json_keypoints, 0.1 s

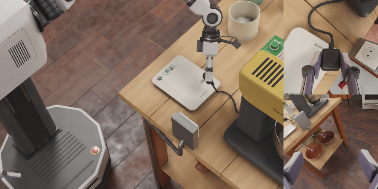R 540 -274 1100, 62 70 -36, 63 -72 -30, 96. L 639 479 989, 33 -44 -84, 51 -66 55, 35. Camera 1267 -297 2390, -45 33 -83, 71 70 -11
{"right": {"points": [466.0, -357.9, 1143.1, 503.9, -232.8, 1116.9, 577.0, -316.0, 1082.2]}, "left": {"points": [599.6, 532.1, 1089.5, 652.7, 460.8, 1004.3, 624.6, 497.1, 974.2]}}

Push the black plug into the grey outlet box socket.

{"right": {"points": [466.3, -358.1, 1142.8, 504.2, -233.0, 1116.8, 577.3, -316.1, 1082.1]}, "left": {"points": [617.8, 511.8, 1090.9, 656.9, 451.0, 994.6, 644.0, 462.3, 984.3]}}
